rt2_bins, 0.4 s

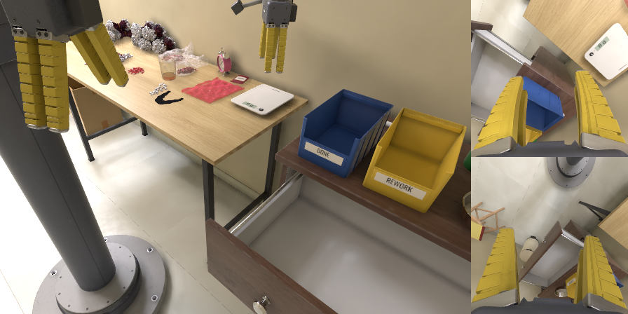R 429 -124 1093, 0 0 -100, -18 98 0, 110. L 552 360 1014, -1 0 -100, -44 90 0, 87. Camera 761 -379 1292, -29 73 -62, 92 40 3

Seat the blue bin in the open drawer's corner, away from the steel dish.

0 128 128 128 128 128 128 0 191 129 119 127 128 186 76
